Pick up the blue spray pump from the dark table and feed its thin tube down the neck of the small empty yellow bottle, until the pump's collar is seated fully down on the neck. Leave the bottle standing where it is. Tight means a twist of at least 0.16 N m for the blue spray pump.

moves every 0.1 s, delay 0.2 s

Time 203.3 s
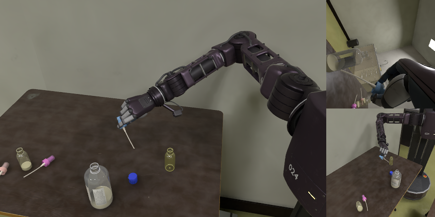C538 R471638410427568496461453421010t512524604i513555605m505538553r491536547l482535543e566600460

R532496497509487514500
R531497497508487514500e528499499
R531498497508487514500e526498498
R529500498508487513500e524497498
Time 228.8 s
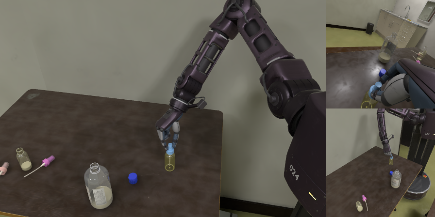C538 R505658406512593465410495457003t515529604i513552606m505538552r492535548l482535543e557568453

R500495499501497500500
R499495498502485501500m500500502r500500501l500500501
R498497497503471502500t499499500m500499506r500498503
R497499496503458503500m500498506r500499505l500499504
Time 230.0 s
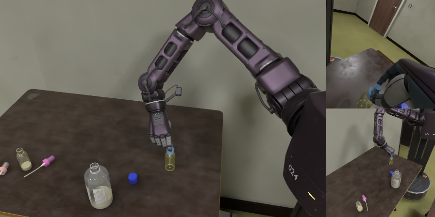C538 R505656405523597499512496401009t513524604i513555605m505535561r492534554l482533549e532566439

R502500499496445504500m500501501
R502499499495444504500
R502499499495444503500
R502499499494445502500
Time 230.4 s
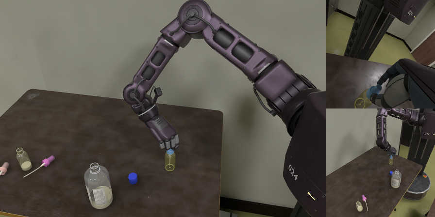C538 R505656405513599509576496435009t513524604i513555605m505536562r492534555l482533550e522566430

R501499500494446500500
R501500500495454499500
R501500500497463499500
R501500500498479500500
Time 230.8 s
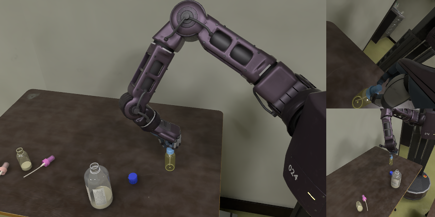C538 R505656405504600508600496494009t513524604i513555605m506537562r492534555l482533550e517564422

R500499499
R500499499500499500500
hold
R501500499
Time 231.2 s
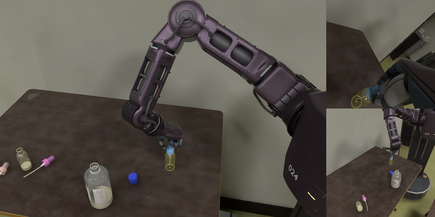C538 R505656405502600505593496537009t513524604i513555605m506537562r492534555l482533550e515563418

R502501500t499504500i500497500
R503503500
R502503500i500497500
R501503500t500504500i500497500
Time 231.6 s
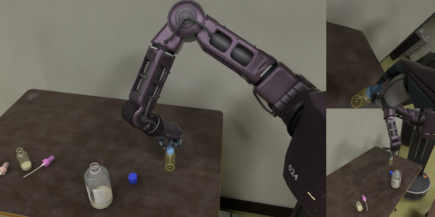C538 R505656405503600505593496537009t513524604i513554605m506537562r492534555l482533550e515563418

R501503500t501500500i499500500
R501504500t501504499i501496499m500500499r500500499l500500499
R500506500t501509497i501492497m500500497r500500497l500500498
R500507500t501511497i502490497l501500498
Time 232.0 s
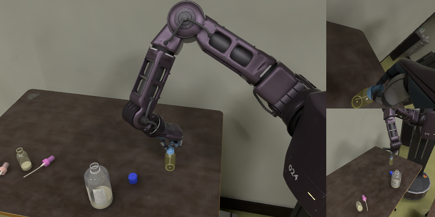C538 R505657405503600505593496537004t512528604i513552605m506537562r492534555l482533550e515564418

R500507500t501510497m500500497l501500498
Rm500500497r500500498l501500498
Rt501510497i501489497r500500498
Rm500500497r500500498l500500498
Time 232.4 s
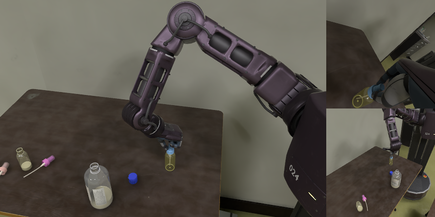C538 R505658405502600505593496537003t513529604i513552605m506537559r492534553l483533548e514564418

hold
R501507500500502500500m500500497r500500498l500500498
R500508500501511500500
R500508500502524501500
R500509501504538501500m500501498r500501498l500501499
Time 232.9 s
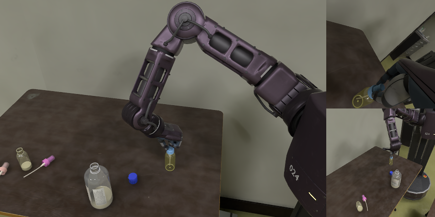C538 R505658405502600505594496535003t512529604i513552605m506537555r492534550l482533545e514564418

R500509501505549500500
R500509501506555499500
R499509501506558498500
R499509502506557497500
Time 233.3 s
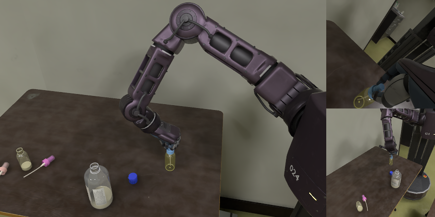C538 R505658405505599509599496485003t512529604i513552605m506538553r492534548l482534544e516566422

R499509502505557496500r499501499l500501499
R499510503504557496500
R499512504504557495500
R500513504503558494500
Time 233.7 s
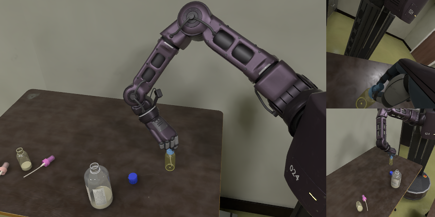C538 R505658405516598507563496422003t512530603i513552605m506538552r492535547l482534543e522568432

R500514505502555494500
R500515505501548494500
R500516505500537495500
R501516504501523497500
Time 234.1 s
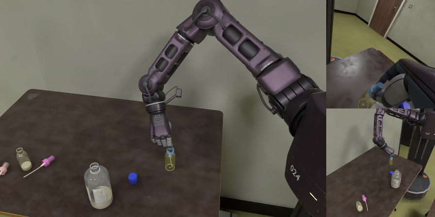C538 R505658406524597494495495400003t513530603i513553605m506538552r491535547l482535543e533569442

hold
R501516503502503499500
hold
hold
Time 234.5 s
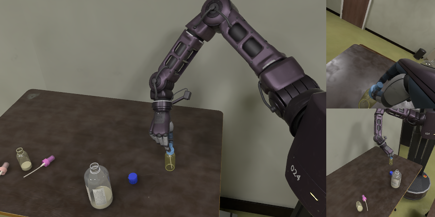C538 R505658406524596487469495405003t514530603i513552605m506538552r491535547l482535543e539568446

R502516503501507499500t500515495i503483494m500500501r500501500
R502516503501515498500t501520491i504477490
R503517504501520497500t501521491
R503517503500520497500
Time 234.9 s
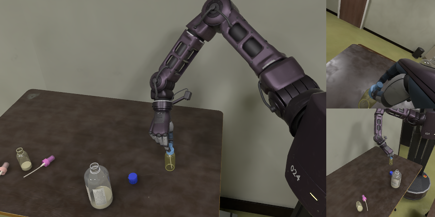C538 R505658406524596485464495407003t515530603i514553605m506538553r491536547l482535543e540568446

R503517503500520497500
R503517502500521497500
R503517502500521497500
R503517501500520497500
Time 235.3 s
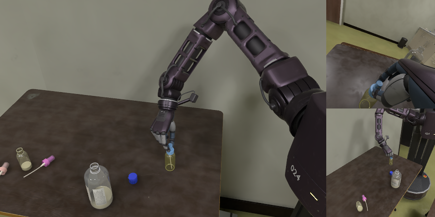C538 R505659406521595477441494419001t514532602i516554605m506538553r491536547l482535543e545568449

R503517501500520497500
R502517501500521497500
R502517501499522497500
R502517501499521497500
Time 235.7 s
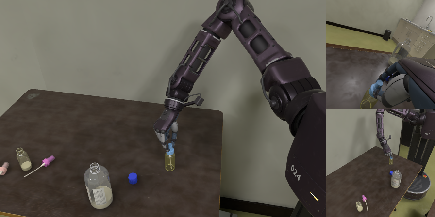C538 R506659407517594471423494437001t512533602i516555606m506538553r491536547l482535543e550568451

R502517501499521497500
R501517501499520498500
R501517500500514498500
hold
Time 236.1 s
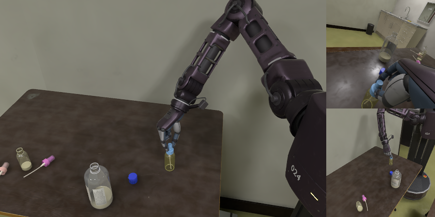C538 R506659407510593465409494460000t511534601i517555606m506538553r491536547l482535543e558570454

hold
hold
hold
R500517501500508498500
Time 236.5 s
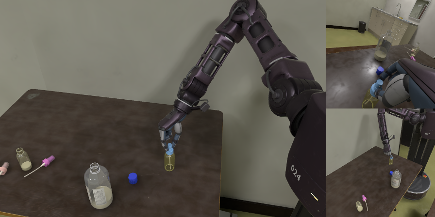C538 R506659406507593463406494467000t510535601i517556606m506538553r491536547l482535543e562572456

R501517500499515498500
R502518500498520497500
R501518499498519497500
R499518499499513497500
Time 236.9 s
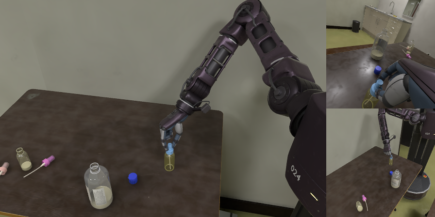C538 R507659406503592461403493477000t510535601i517556606m506538553r491536547l482535543e566575457

Rt506513495i500472488m500500499
R498517500
hold
hold
